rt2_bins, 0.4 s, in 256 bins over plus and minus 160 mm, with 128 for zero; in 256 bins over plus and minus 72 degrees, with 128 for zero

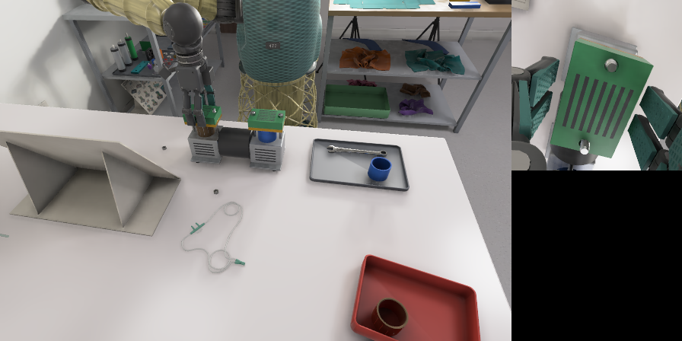R 744 -149 151, 1 0 -100, -100 9 -1, 78. Base. Camera 1402 114 603, -69 -13 -71, -13 99 -5

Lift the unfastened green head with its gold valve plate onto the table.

0 128 128 124 128 128 128 78 128 128 128
